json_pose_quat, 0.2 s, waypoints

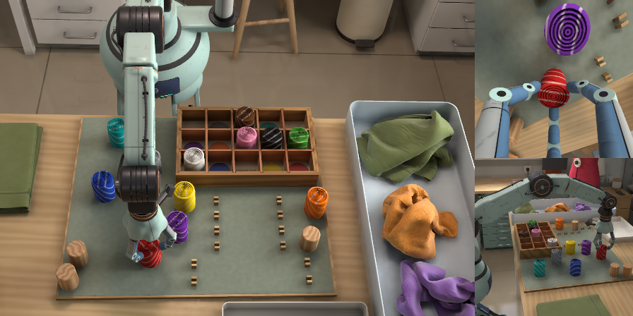R 639 -7 905, 0 0 -100, 92 40 0, 46, tips 0 -32 146, 27 16 146, -27 16 146. Base. Camera 1337 86 2206, -58 8 -81, 7 100 5
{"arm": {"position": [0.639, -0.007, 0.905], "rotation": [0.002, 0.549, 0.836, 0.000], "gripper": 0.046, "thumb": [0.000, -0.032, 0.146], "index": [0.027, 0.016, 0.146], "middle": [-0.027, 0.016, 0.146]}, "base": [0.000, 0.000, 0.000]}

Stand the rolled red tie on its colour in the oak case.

{"arm": {"position": [0.639, -0.007, 0.918], "gripper": 0.032, "thumb": [0.000, -0.020, 0.143], "index": [0.012, 0.007, 0.141], "middle": [-0.012, 0.007, 0.140]}}
